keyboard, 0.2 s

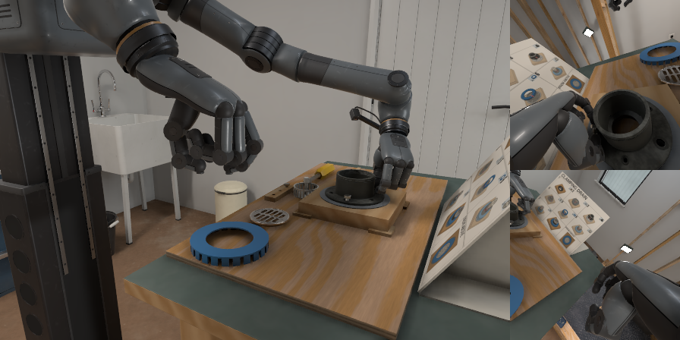R -48 115 389, 0 100 0, 96 0 -27, 9, tips 17 29 107, 25 64 109, 6 44 75, -13 40 67. L 277 261 743, -20 98 -2, 0 2 100, 7, tips 17 -29 108, 25 -60 109, 6 -44 67, -13 -42 60. Base. Camera 319, 0 27 96, 100 0 0

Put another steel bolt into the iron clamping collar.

L> d4 r4 s1 x3
